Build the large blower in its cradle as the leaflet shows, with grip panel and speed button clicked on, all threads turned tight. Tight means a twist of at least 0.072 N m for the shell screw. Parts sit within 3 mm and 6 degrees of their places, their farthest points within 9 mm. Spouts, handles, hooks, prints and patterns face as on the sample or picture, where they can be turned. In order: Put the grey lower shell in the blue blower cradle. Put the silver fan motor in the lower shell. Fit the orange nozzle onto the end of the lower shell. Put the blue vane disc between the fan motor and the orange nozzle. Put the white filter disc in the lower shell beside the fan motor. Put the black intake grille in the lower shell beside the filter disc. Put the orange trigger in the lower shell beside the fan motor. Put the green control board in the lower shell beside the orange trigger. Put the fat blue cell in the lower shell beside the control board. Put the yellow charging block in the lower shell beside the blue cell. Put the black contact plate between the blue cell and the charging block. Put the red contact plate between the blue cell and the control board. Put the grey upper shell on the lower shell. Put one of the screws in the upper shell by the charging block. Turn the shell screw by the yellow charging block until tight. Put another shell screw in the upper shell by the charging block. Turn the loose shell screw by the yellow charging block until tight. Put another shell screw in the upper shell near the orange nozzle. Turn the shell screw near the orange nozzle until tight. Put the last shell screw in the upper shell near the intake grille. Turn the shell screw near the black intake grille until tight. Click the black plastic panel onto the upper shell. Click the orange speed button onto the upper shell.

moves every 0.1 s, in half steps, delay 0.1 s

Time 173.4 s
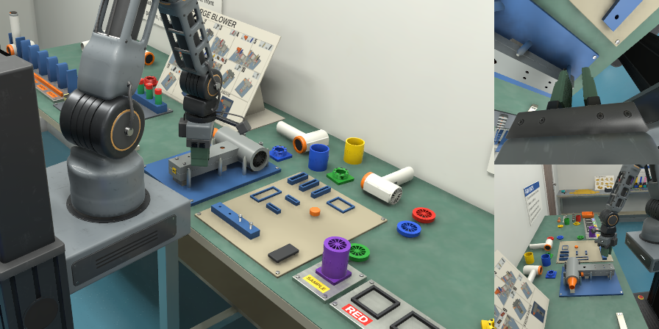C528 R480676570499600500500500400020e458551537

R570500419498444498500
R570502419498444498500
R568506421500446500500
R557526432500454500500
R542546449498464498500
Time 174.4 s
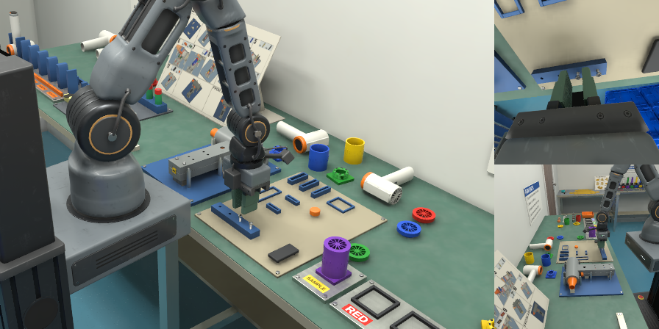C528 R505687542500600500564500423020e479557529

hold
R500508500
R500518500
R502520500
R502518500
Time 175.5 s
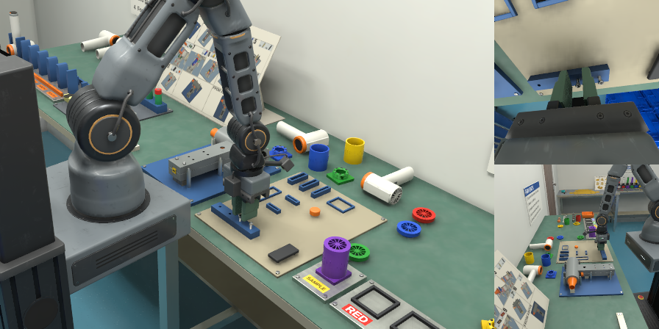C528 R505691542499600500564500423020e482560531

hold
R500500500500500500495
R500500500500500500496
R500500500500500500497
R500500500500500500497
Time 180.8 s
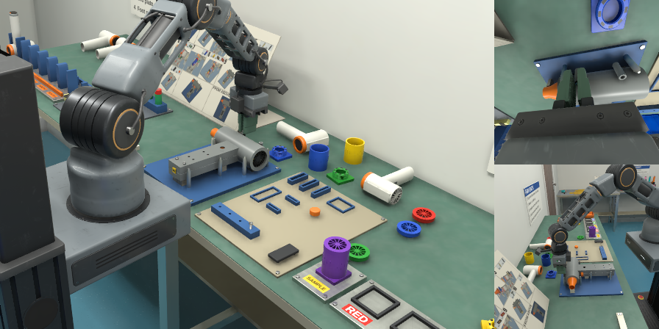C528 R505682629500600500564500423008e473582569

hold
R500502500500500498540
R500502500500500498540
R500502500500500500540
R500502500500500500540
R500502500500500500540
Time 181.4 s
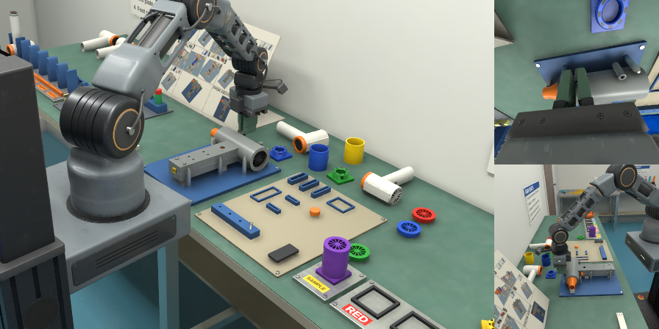C528 R505682629500600500564500423008e472582569

R500500500500500500540
R500500498500500500540
R500500498500500500540
R500500500500500500540
R500500500500500500540
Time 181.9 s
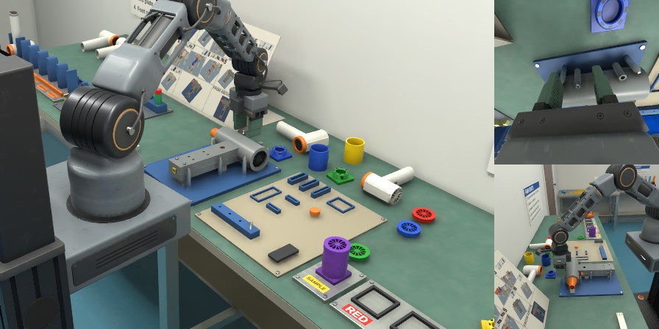C528 R505683629500600500564500423053e473582569

R500500500
hold
hold
hold
hold
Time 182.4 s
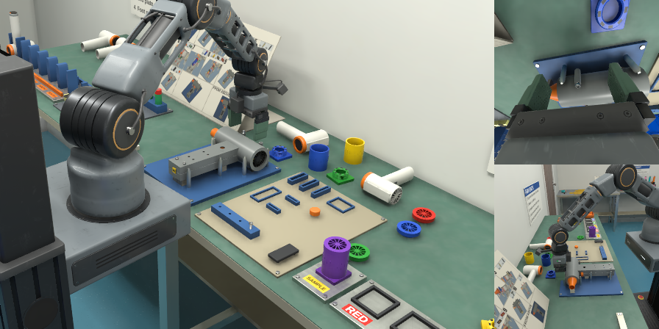C528 R505683629500600500564500423093e473582569

hold
R500498500
R498490500500494500500
R494478500500484500500
R486480499500464500500
R480492499498444500500
R476498498498430500500
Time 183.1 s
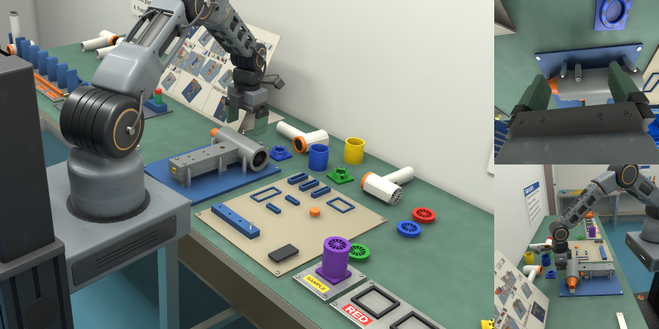C528 R504679629500600500574500433093e471580568

R472500498498422498500
R470500498500420498500
R470500498500418500500
R474500498500426500500
R476502498500436500500
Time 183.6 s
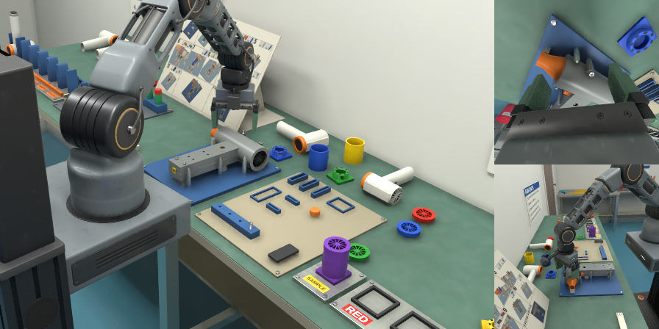C528 R496679628501600500600499499093e467577568

R484512499500456500500
R492522499500478500500
R498520500500492500500
hold
hold
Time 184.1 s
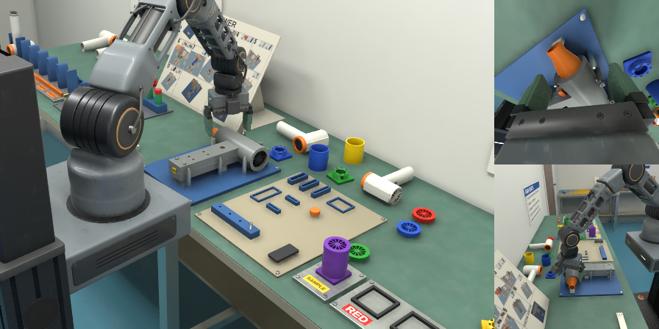C528 R493683628501600500594499534093e466577569

R500500500
hold
R492500493
R483500487
R490502475
R501504462498500500500
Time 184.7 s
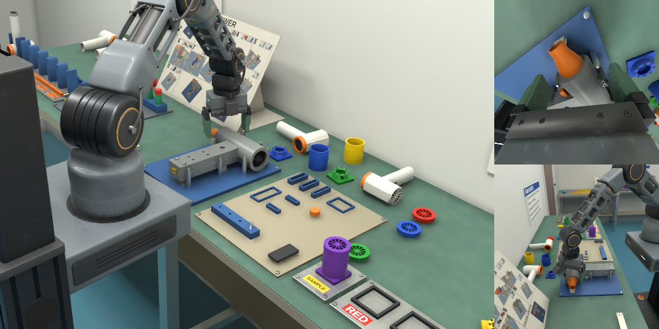C528 R491683627502600501594498534094e465576568

R504502452
R506502450
R508502469
R512500495
R501498536
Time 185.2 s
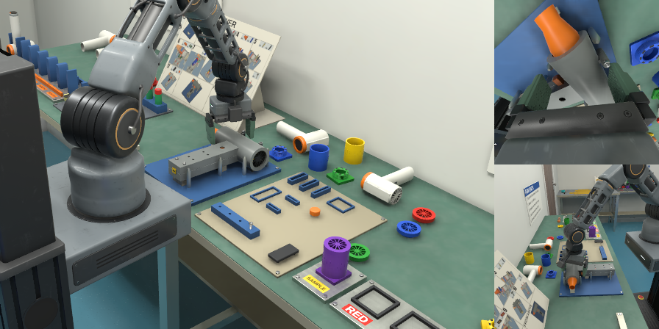C528 R495683618502600501594498534093e467573564

R483498567
R472500548
R477502506
R492502473
R501504458
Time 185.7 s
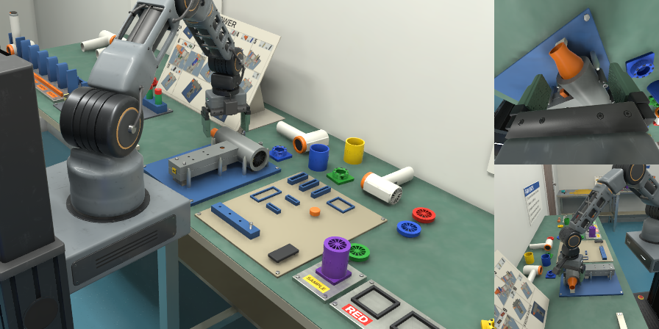C528 R491683628502600500594498534094e465577568

R504502452
R506502450
R511500467
R512500495
R501498536
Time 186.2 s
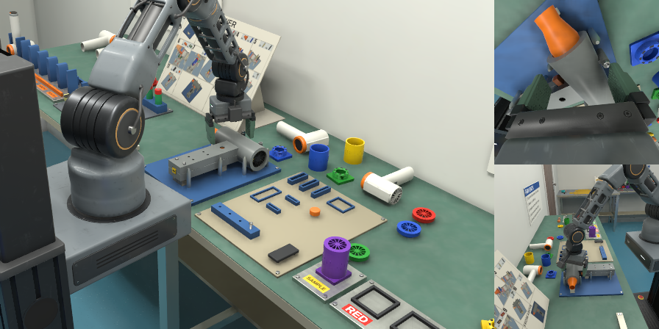C528 R495683618502600501594498534093e467573564

R483500567
R472500548
R478500504
R492500471
R501504458
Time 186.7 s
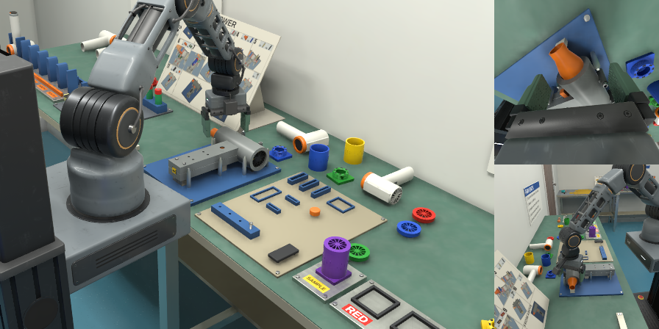C528 R491683628502600500594498534094e465577569

R504504452
R506502450
R511500467
R512498495
R501498536
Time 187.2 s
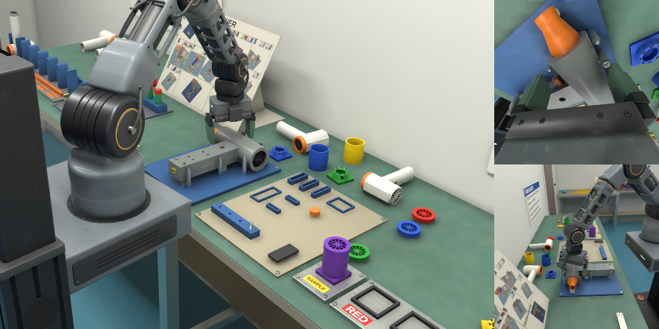C528 R494683618502600501594498534093e467573564

R483500565
R472500546
R478500504
R494502473
R501504458
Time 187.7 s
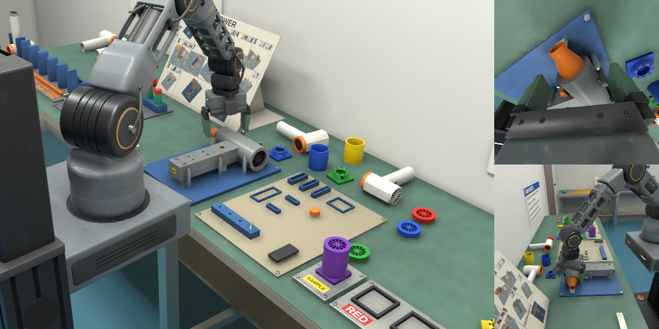C528 R491683628502600500594498534094e465577568

R504502452
R506502450
R511500467
R512500495
R501498536
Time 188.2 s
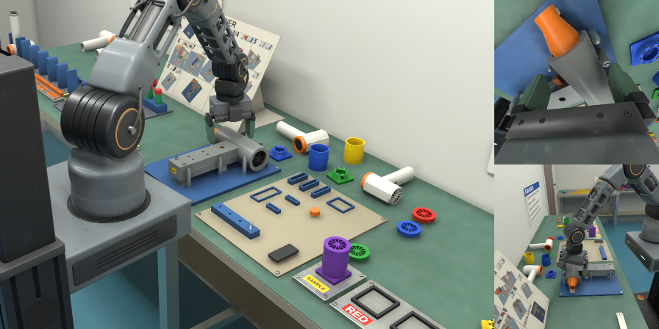C528 R494683618502600501594498534093e467573564

R483500567
R472500548
R478500504
R494500471
R503504458
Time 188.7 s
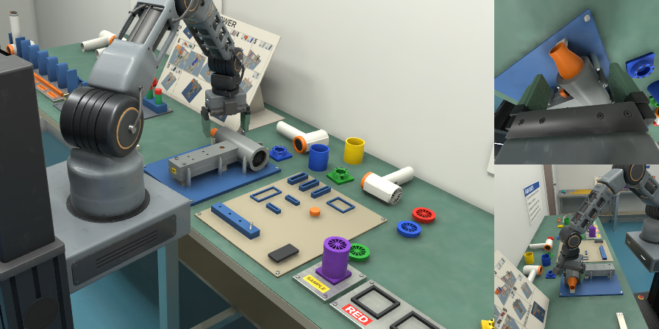C528 R491683628502600500594498534094e465577568

R504504452
R506502450
R511500467
R512498495
R501498536
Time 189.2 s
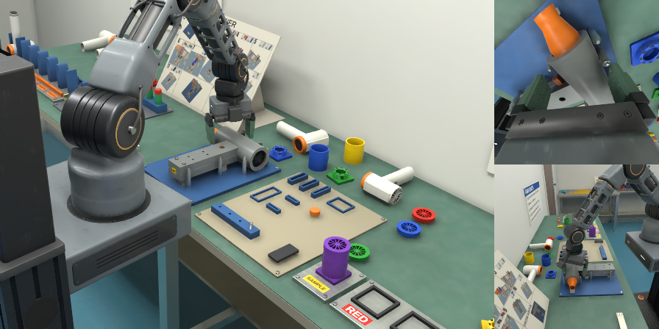C528 R494683618502600501594498534093e467573564

R483500567
R472500548
R478500504
R494502471
R503504458
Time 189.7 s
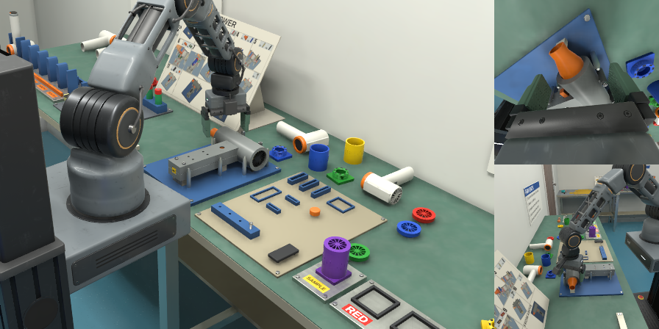C528 R491683628502600500594498534094e465577568

R504504452
R506502450
R510500469
R512498495
R501498536
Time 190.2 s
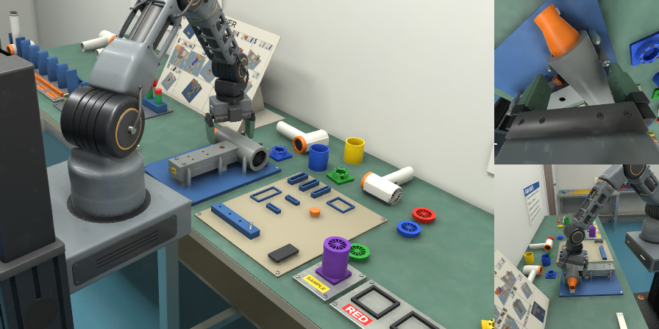C528 R494683618502600501594498534093e467573564

R483500565
R472500546
R478500504
R494502473
R501504460
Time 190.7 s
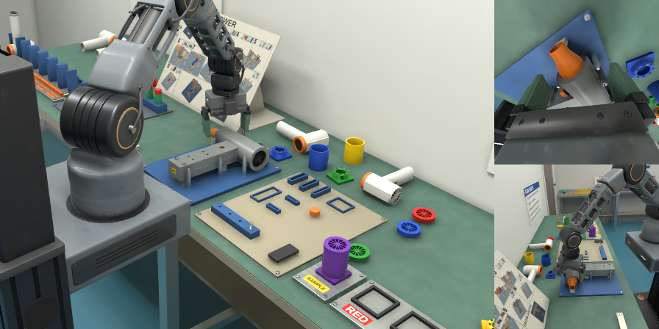C528 R491683627502600500594498534094e465577568

R504504452
R506504450
R511502467
R513498491
R511486511
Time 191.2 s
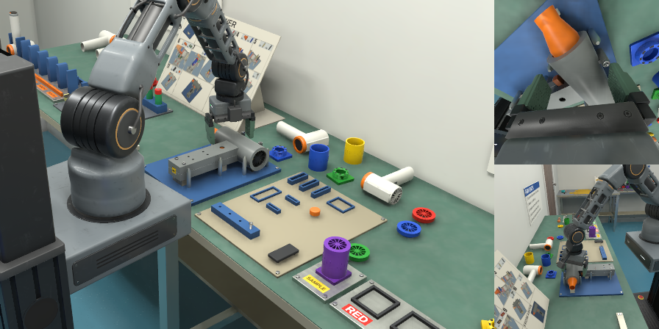C528 R494683619502600501594498534093e467573564

R503476516
R497478510
hold
hold
hold
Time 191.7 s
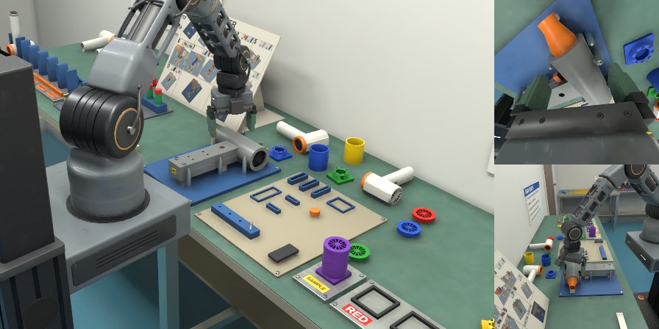C528 R495679621502600500594498534093e467572564

R506500504500512500495
R509500511500524500500
R513500515500530502500
R515500515500532502500
R515500517500534500500
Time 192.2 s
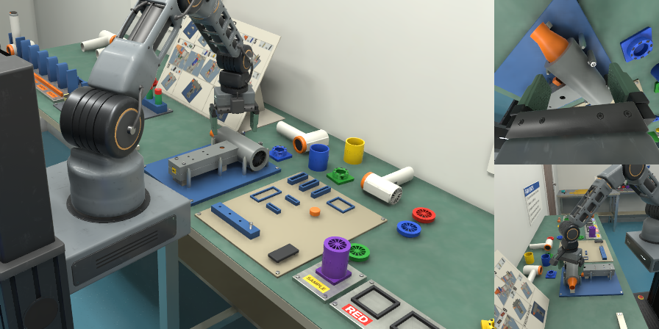C528 R497679623501600499598499519093e468574565

R515500517500534500495
R515500515500534500500
R515500515500534500495
R515500515502534502500
R515500517502534502495
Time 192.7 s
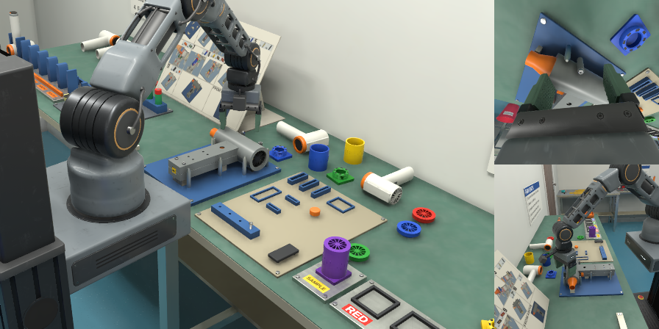C528 R501679627501600499599499487078e470578568

R513504513500528500500
R509508511500522500495
R506514506500512500500
R502518502500504500495
hold
